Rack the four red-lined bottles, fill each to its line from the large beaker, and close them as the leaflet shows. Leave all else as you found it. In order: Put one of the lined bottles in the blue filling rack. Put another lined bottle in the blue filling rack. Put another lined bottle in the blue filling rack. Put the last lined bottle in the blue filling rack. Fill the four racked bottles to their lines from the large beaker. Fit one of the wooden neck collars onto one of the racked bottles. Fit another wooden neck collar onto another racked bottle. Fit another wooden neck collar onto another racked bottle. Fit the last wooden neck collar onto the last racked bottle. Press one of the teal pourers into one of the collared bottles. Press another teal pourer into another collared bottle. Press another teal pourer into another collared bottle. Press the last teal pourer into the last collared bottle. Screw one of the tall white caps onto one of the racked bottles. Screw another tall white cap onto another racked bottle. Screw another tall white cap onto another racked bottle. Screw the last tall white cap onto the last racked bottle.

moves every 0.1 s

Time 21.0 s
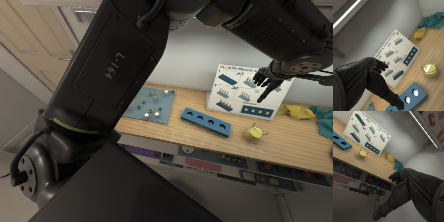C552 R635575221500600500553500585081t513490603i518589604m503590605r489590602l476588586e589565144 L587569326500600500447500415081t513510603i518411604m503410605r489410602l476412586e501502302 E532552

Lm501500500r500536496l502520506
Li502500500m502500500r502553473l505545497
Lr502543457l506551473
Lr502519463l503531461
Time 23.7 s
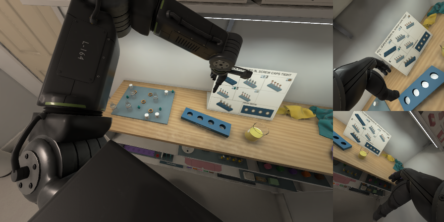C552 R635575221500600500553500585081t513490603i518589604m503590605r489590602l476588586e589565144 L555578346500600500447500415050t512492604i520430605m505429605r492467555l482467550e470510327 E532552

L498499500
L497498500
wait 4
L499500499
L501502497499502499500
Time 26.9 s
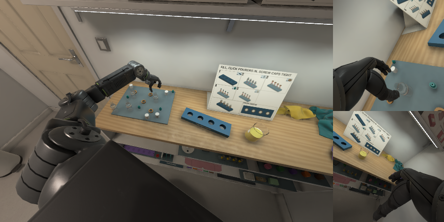C552 R635575221500600500553500585081t513490603i518589604m503590605r489590602l476588586e590565144 L482621392502600499429501430050t512492604i520430605m505429605r492467555l482467550e416580320 E532552

hold
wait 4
L500500499
L501500499
hold
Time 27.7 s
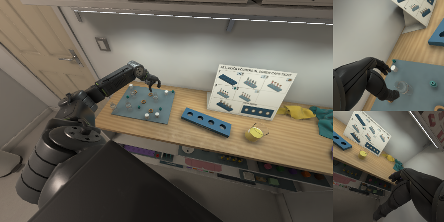C552 R635575221500600500553500585081t513490603i518589604m503590605r489590602l476588586e590565144 L481621393501600500429500430050t512492604i520430605m505429605r492467555l482467550e416580320 E532552

hold
hold
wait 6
L499508500
L499517501
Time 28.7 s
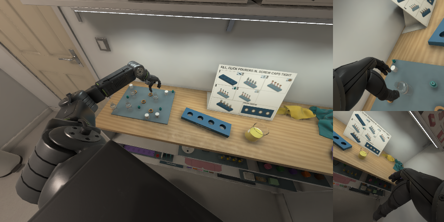C552 R635575221500600500553500585081t513490603i518589604m503590605r489590602l476588586e590565144 L481621393501600500429500430050t512492604i520430605m505429605r492467555l482467550e416581320 E532552

L499532502501500501500
L499542503
L499544502
L499539501
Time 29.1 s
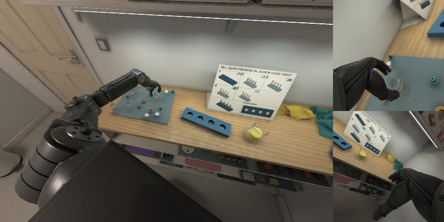C552 R635575221500600500553500585081t513490603i518589604m503590605r489590602l476588586e590565144 L481634394500600500429500430050t512492604i520430605m505429605r492467555l482467550e419585319 E532552

L500528500
L500519499
hold
L499504499
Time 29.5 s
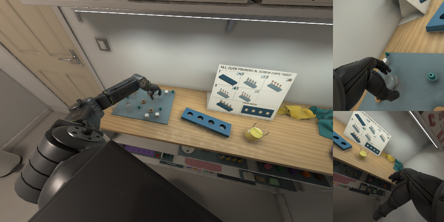C552 R635575221500600500553500585081t513490603i518589604m503590605r489590602l476588586e590565144 L481640394500600500429500430050t512492604i520430605m505429605r492467555l482467550e420588319 E532552

hold
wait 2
Lt500494500i500505500m500505500
hold
Li500505500m500505500
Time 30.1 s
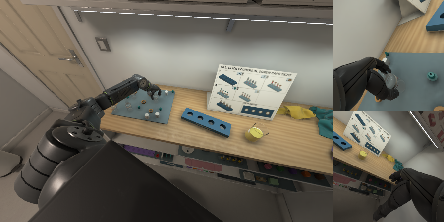C552 R635575221500600500553500585081t513490603i518589604m503590605r489590602l476588586e590565144 L481640394500600500429500430042t513488604i520433605m505433605r492467555l482467550e420588318 E532552

Lt500496500i500505500m500505500
Lt500496500i500505500m500505500
Lt500496500i500505500m500505500
Lt500496500i500505500m500505500
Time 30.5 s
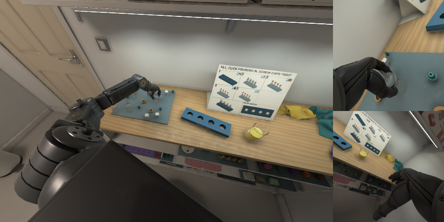C552 R635575221500600500553500585081t513490603i518589604m503590605r489590602l476588586e590565144 L481640394500600500429500430033t513484604i520439605m505439605r492467555l482467550e420588318 E532552

Lt500501500i500501500m500505500
Lt500499500i500501500m500501500
Lt501493499i500503499m500501499l500500499
Lt501486498i499506499m500503499r500500498l500500498
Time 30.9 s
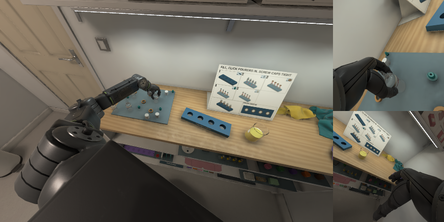C552 R635575221500600500553500585081t513490603i518589604m503590605r489590602l476588586e590565144 L481640394500600500429500430031t513484605i520440605m505440605r492467555l482467550e420588318 E532552

Lt501485497i499507498m500505498l501500498
L500494499m500506498r500500497l501500498
L501484498500501500500t501486497i499509498m500507498l501499498
L508474495500503500500r500500498
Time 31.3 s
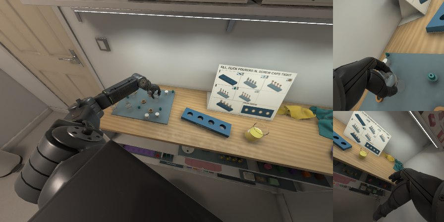C552 R635575221500600500553500585081t513490603i518589604m503590605r489590602l476588586e590565144 L481638393500600500429500430029t513482604i520440605m505441605r492467552l482466547e420588319 E532552

L520466488500506500500r500500498l500500498
L534466480500509500500
L548471472500511500500r500500498l500500498
L558479467500512500500
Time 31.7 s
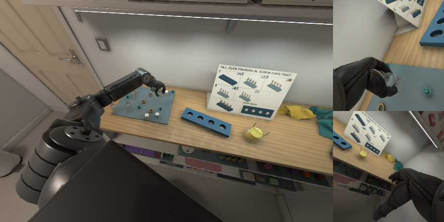C552 R635575221500600500553500585081t513490603i518589604m503590605r489590602l476588586e590564144 L492629388500600501423500437029t513482605i520440605m505441605r492467550l482466545e421586320 E532552

L563487464499512500500
L565492463499512500500r500499498l500499499
L566496463500512500500
L566498462500512499500
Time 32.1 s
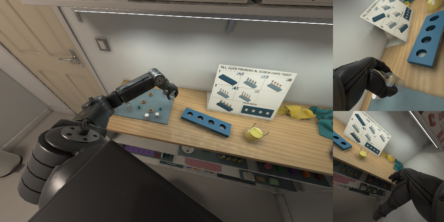C552 R635575221500600500553500585081t513490603i518589604m503590605r489590602l476588586e590564144 L512626377499600500415499447029t513482605i520440605m505441605r492466548l482465544e430589323 E532552

L566498462500512499500
L566498462500512499500
L566499462500512500500
L566498463500512500500r500499499l500499499
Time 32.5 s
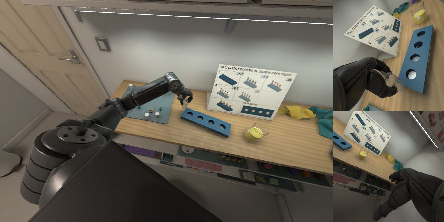C552 R635575221500600500553500585081t513490603i518589604m503590605r489590602l476588586e590565144 L532626366499600500409499458029t513482605i520440605m505441605r492466548l482465544e443594325 E532552

L566498462500512500500
L566498462500512499500
L565499462500512499500
L565499462500513499500r499499500e555499498
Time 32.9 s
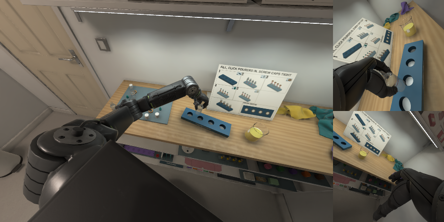C552 R635575221500600500553500585081t513490603i518589604m503590605r489590602l476588586e589565144 L552626354499600500405499470029t513482605i520441605m505441605r492465547l482464543e459596325 E532552

L565499462500512499500
L565500463500512499500
L564501463500512499500
L559504466500511500500
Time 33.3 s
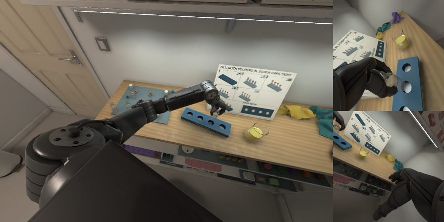C552 R635575221500600500553500585081t513490603i518589604m503590605r489590602l476588586e589565144 L573626343499600500402499482029t513482605i520441605m505441605r491464547l481464543e476595323 E532552

L552507469500510499500
L540510476500508499500
L525514484
L513513491500503499500
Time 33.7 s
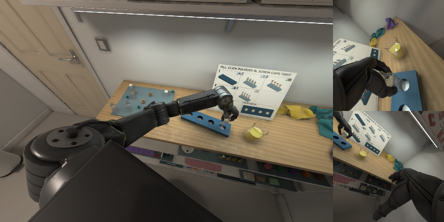C552 R635575221500600500553500585081t513490603i518589604m503590605r489590602l476588586e589565144 L584629336499600500400499490029t513482605i520441605m505441605r491464547l481464543e489593319 E532552

hold
L501504499
hold
hold
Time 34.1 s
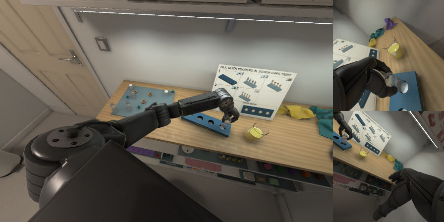C552 R635575221500600500553500585081t513490603i518589604m503590605r489590602l476588586e589565144 L586632335500600500400500491029t513482605i520441605m505441605r491464547l481464543e491594318 E532552

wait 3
L498499500
L497499500
hold
hold
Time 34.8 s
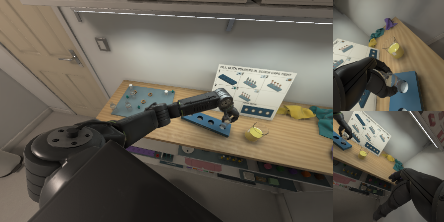C552 R635575221500600500553500585081t513490603i518589604m503590605r489590602l476588586e589565144 L586632336500600500400500491029t513482605i520441605m505441605r491464547l481464543e490594318 E532552

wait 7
L499500500
L498503499501500499500
L498505499501500498500
L497506498501500497500
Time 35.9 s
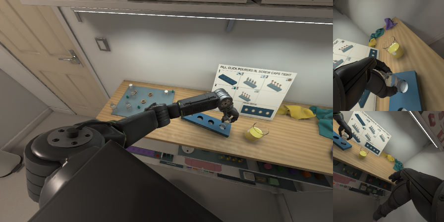C552 R635575221500600500553500585081t513490603i518589604m503590605r489590602l476588586e589565144 L586632335500600500400500491029t513482605i520441605m505441605r491464547l481464543e490594317 E532552

L498507499
L498507499
L498507500
L499508500
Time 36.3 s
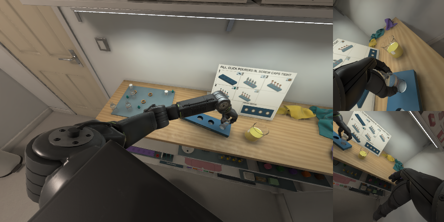C552 R635575221500600500553500585081t513490603i518589604m503590605r489590602l476588586e589565144 L586635335502600501400502492029t513482605i520441605m505441605r491464547l481464543e489596317 E532552

L499508500
L499508500
L498507499
L498507499
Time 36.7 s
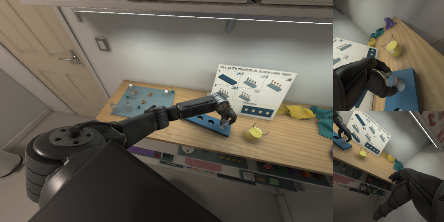C552 R635575221500600500553500585081t513490603i518589604m503590605r489590602l476588586e589565144 L586637335502600500400502491029t513482605i520441605m505441605r491464547l481464543e489596316 E532552

L498507499
L499507500
L499507500
L499505500
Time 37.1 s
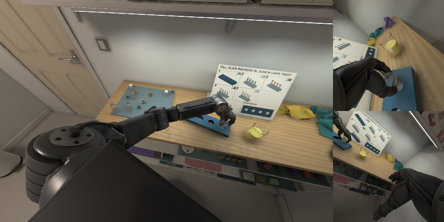C552 R635575221500600500553500585081t513490603i518589604m503590605r489590602l476588586e589565144 L586640335502600501400502492029t513482605i520441605m505441605r491464547l481464543e489597315 E532552

hold
hold
hold
Lt501488498i500506499m500505499
L499498499t500496500i500502500m500502500
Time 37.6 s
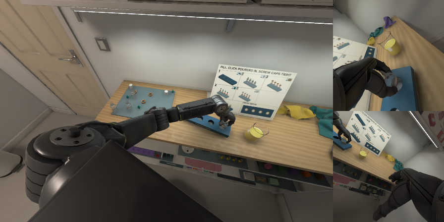C552 R635575221500600500553500585081t513490603i518589604m503590605r489590602l476588586e589565144 L586641335502600501400502491029t513482605i520440605m505441605r491464547l481464543e489597315 E532552

L499497499t500501500i500499500m500499500
L498495499t500501500
L498488500t500501500i500498500m500498500
L498479500t500502500i500498500m500498500
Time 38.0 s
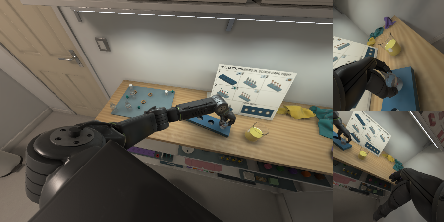C552 R635575221500600500553500585081t513490603i518589604m503590605r489590602l476588586e589565144 L586639335503600501400503491033t512485605i520439605m505439605r491464547l481464543e489597316 E532552

L498465500t500505500i500495500m500494500r500500501l500500501
L495454502500499500500t500508500i500492500m500491500r500500503l500502502
L483450510500496500500t500506500i500493500r500501503l501502505e486484519
L469452519500493500500r500501505l500501503e472481527
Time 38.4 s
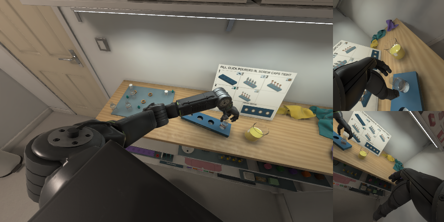C552 R635575221500600500553500585081t513490603i518589604m503590605r489590602l476588586e589565144 L584628336503600501401503490047t512491605i520431605m505431605r491465550l482466545e488594319 E532552

L454463527500490500500l501502503e459484528
L444474533499489500500m500499500r500500503l501501502
L438485537499489500500l501501502
L436492539499489501500r500500502
